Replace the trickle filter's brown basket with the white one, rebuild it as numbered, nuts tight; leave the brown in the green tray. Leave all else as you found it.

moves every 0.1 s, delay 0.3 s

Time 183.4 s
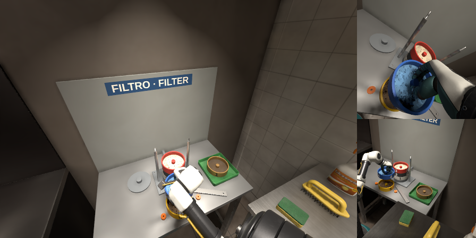C531 R499651351500600500473500596016t515531624i524562625m506561625r491541557l479540551e550638271

R491485543500493500500
R489492549500493500500
R488499551501493500500
R488503549501493501500
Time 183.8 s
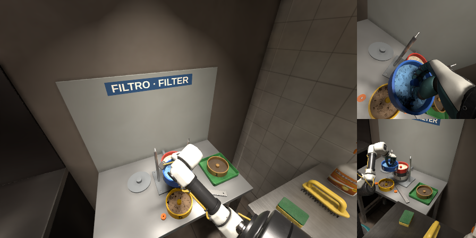C531 R497640365501600499463501593016t515531624i524562625m506561625r490542556l478541551e552632292

R490506542501494501500
R493507532501496500500
R495509519501498500500
R498510508501499500500
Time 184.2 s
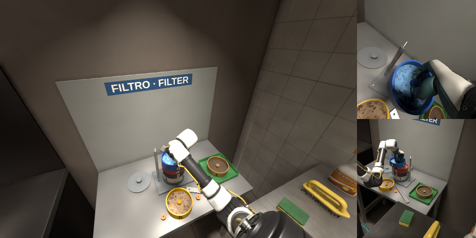C531 R492642386500600499454501589016t515531624i524562625m506561625r490542556l478541551e545626304

hold
R500501498
hold
hold
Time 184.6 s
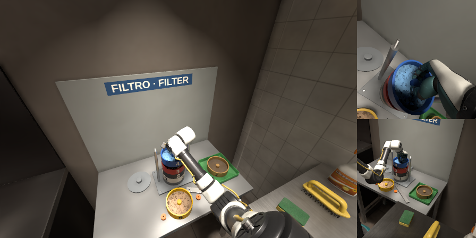C531 R492646391500600499452501588016t515531624i524562625m506561625r490542556l478541551e541626306

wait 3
R500497498
hold
R500497498t500515495m500491496r500501500
hold
hold
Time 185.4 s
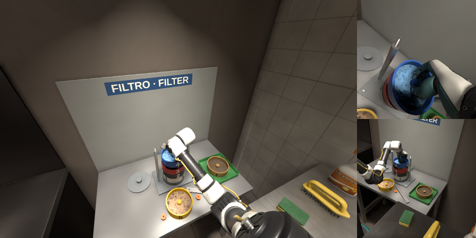C531 R491646391500600500452500588016t515531624i524562625m506561625r490542556l478541551e541626306

R499502499
R499506499
R499507498
R499505499
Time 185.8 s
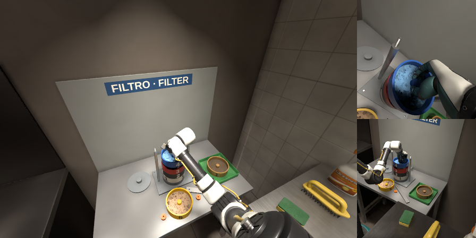C531 R491646391500600500452500588016t515530624i524561625m506561625r490543556l478541551e541626306

R499503499
R500501499
hold
hold
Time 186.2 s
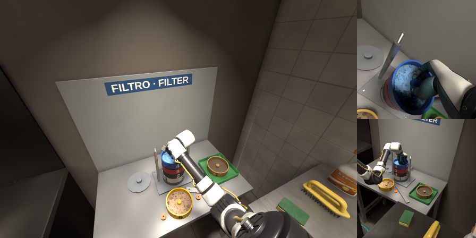C531 R491650391500600500452500588016t515530624i524561625m506561625r490543556l478541551e541627305

hold
R499499498t500508498i499496499m500496498
Rt500501500i500500501m500499500
Rt500498500i500502500m500502500
R500499499t500496500i500504500m500504500
R500499499t500493500i500508500m500510500r500499502l500499501
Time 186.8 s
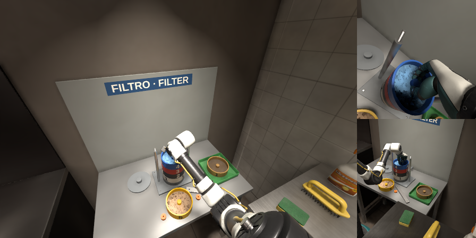C531 R491650391500600500452500588017t515530624i524561625m506561625r490543556l478541551e541627304

Ri500509500m500510500r500500504l501498505
Rt500497500i500509500m500505500r500499504l500499504
Rt500501500r500499503l500499503
R500494499t500499500i500505499m500501500r500497504l500499504
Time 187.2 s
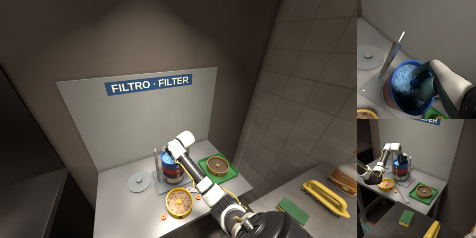C531 R491650391500600500452500588029t515524624i524567625m506569625r490542557l478541551e541627305

R500488499r500498504
R499481498i500499500r500499504l501500504
R500477497i500497501l501500502
R501478490
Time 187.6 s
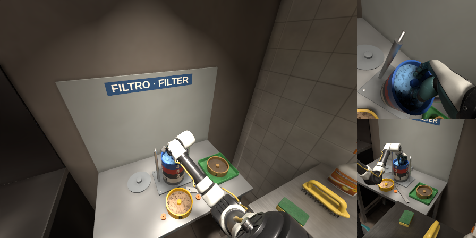C531 R491649391500600500452500588036t515522624i524575625m506572625r490540563l478539557e541627305

R503484480500502501500
R506489468500504500500i500499500
R509492458500505500500
R510496452500506500500
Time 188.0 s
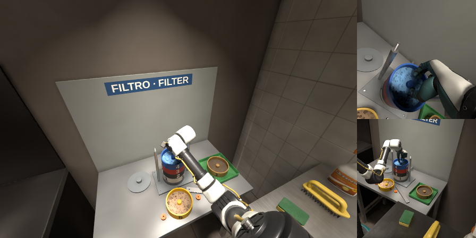C531 R492641388500600500452500588036t515522624i524573625m506573625r490540566l479539560e544626305

R510502450499507500500
R508510456499507500500
R506520463499506500500
R504531469500507500500
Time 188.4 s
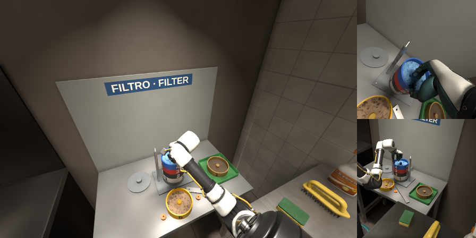C531 R496639371500600501460499592036t515521624i524572625m506573625r490540566l479539560e553630294

R503539475500507499500
R503546479499508499500
R502548482500508500500
R502547485500508500500
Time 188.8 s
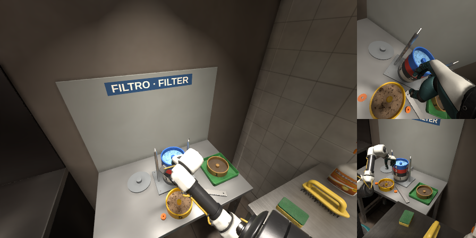C531 R498649356499600500469499595036t515521624i524572625m506573625r490540566l479539560e552637275

R501543488500507500500
R500535491500506500500
R500524495
R499513498
